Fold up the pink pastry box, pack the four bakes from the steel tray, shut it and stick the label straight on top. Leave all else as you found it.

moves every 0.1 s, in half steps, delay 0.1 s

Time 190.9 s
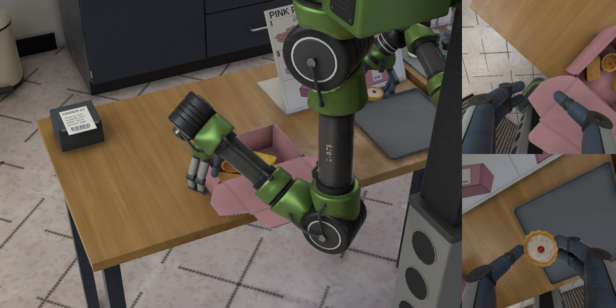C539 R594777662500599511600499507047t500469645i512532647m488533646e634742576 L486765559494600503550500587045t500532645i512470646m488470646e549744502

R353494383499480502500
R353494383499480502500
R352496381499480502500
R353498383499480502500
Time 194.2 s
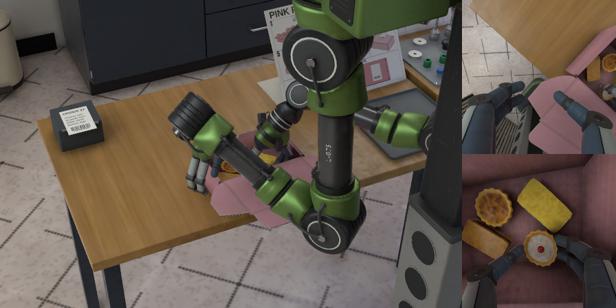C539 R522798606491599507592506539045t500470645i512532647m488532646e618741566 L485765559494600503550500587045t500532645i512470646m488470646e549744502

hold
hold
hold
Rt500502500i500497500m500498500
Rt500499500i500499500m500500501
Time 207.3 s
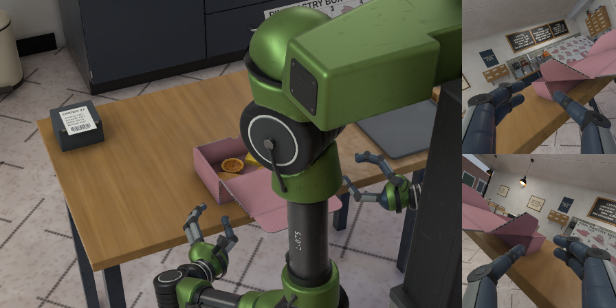C539 R573783586420481557557446562045t500469646i512531646m488530647e621744489 L489783547508481598584554504044t500531646i512469647m488470646e532744447

hold
hold
L501498498
Rt500497500i500503501m500503500 Lt500503500i500497500m500497500
R489500499494494502500t500488500i500511501m500511500 L510498506499504496500t500512500i500489500m500489500
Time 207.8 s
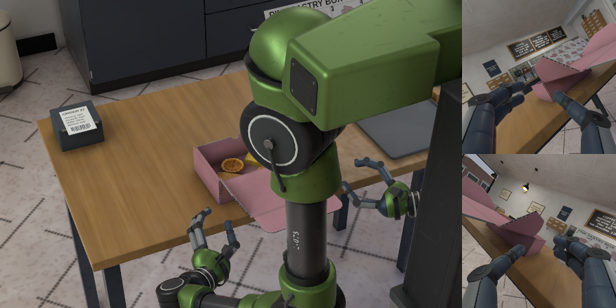C539 R573785584420477555557441558045t500469646i512531646m488530647e621744490 L490785546510477597581558506044t500531646i512469647m488470646e531744448

R477500498488488503500m500511500 L518500514495510491500i500489500m500489500
R463500496485482504500 L531500522494516485500m500491500
R457500493485478504500i500504499 L537500527493520483500
R449500487487478506500 L545500529494520487500
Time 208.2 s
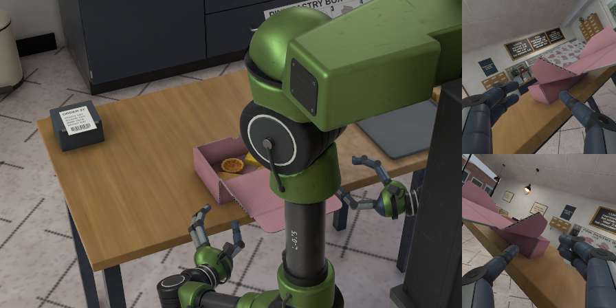C539 R570785584417478552554445564065t500458646i512540647m488540647e622744492 L493785548513478597584555501065t500542646i512460647m488460647e529744448

R442500479491480505500 L554500530497520490500
R438498470495482504500 L564498530500518494500
R435496462499482502500 L570494528501518498500
R443488468496486501500 L560488523498514499500
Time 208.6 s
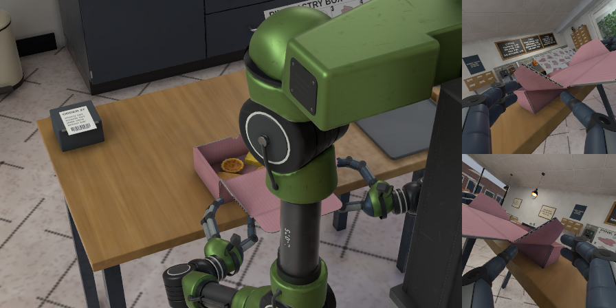C539 R560785581412479543548451573068t500457646i512542646m488541647e622745496 L502785554523479595587549490067t500543646i512458647m488458646e526745450

R456478477491490498500 L544480517493510496500
R472462489479498491500 L527464513481502491500
R482446495468502482500 L518446512467498486500
R484432502456506475500i500498501 L510432514453494480500i500502500
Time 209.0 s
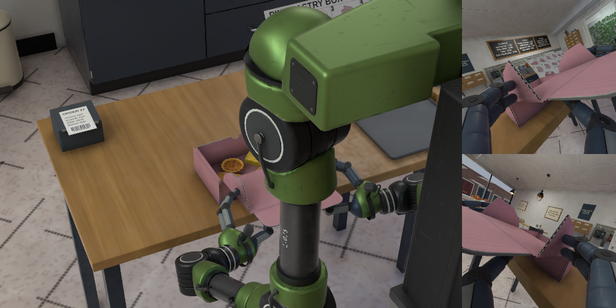C539 R551783577410482538542455578068t500457646i512543646m488541647e623745494 L510783557528482594587546483068t500543646i512456647m488458646e527745448

R482426509448508469500 L505424519442492477500i500503500
R478424519441508467500 L499424527437490474500
R474426526439508467500i500496500 L495428535434492473500i500504500
R472432535438506472500 L490434544440494471500
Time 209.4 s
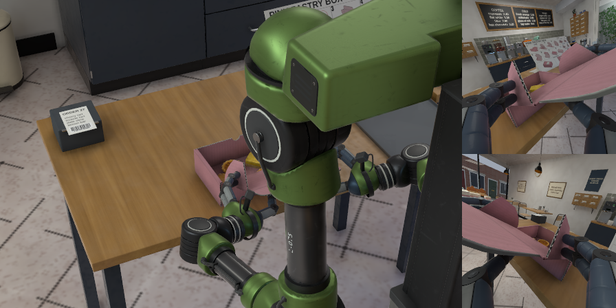C539 R548771578411509544540472587069t500457646i512544647m488542647e625744488 L511771561523510597593528475069t500543646i512456647m488458646e530744442

R470440542442502479500i500496500 L487440549446498470500
R470448550448500494500 L482448555461500465500i500504500
R470456554453498509500i500496500 L479456560476502459500i500504500m500502501
R469468559454500521500m500497500 L476468563486500452500
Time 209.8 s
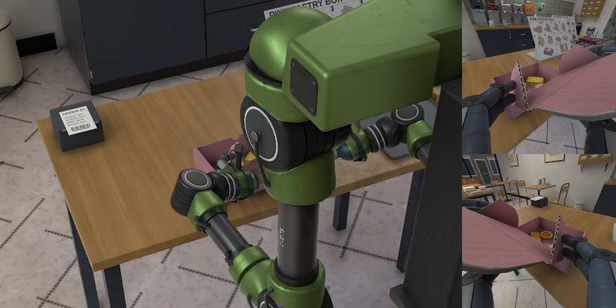C539 R544761585415536538540498592069t500457646i512543647m488544647e623745498 L509761569525536590596502473069t500543646i512457647m488456646e524745450

R467476561455502525500 L473474566492498450500m500505501
R466484564456506527500m500494500 L473482566494494450500m500507500
R466488564458512526500t500502499i500498499m500496500 L471488566492488450500t500497500i500503500m500503500
R466498564456516523500t500506499i500496499m500493500 L471498566490484451500t500494500i500504500m500506500
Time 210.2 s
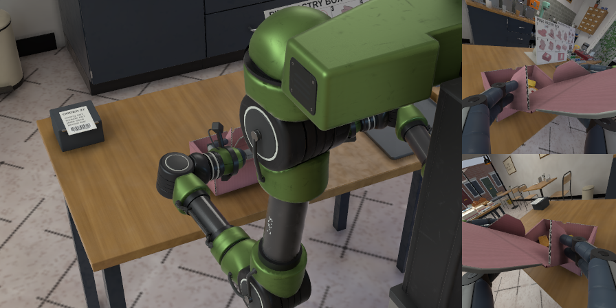C539 R538756596411535530540527588070t500457646i512540647m488548646e619744511 L504756580533535588593473475070t500543646i512460647m488452647e516744463

R466506564458520520500t500506499 L471506566489480453500t500494499
R467516561459520516500t500506500i500497500 L474516563486480458500t500495499
R468524557460520513500t500502500i500500501m500493501 L477524560483480463500t500496499i500502499m500509500
R471532552463520508500t500500501i500501501m500495501 L480532555480480466500t500499500i500500499m500507500
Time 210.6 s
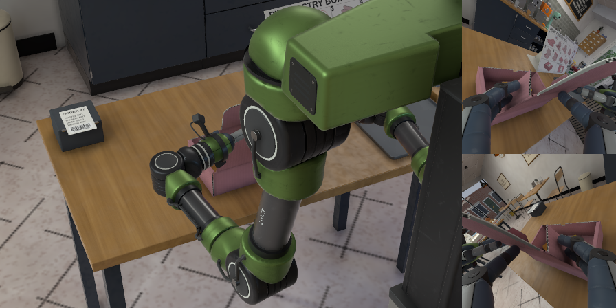C539 R533756607410532531544552574064t500461645i512536646m488548646e616743520 L499756591533532589585448487064t500538645i512463647m488451646e512743470

R472536547464518504500t500498500i500502500 L481536551479480471500t500502500i500498500m500505500
R478538541466518499500t500498500i500502500m500497500 L483538542480482472500t500503500m500503500
R487540535468516497500t500498500i500502500m500498500 L483540534479484477500t500503500i500497500m500502500
R496542530469516494500t500499500i500502500 L480542524478484479500i500498500m500501500
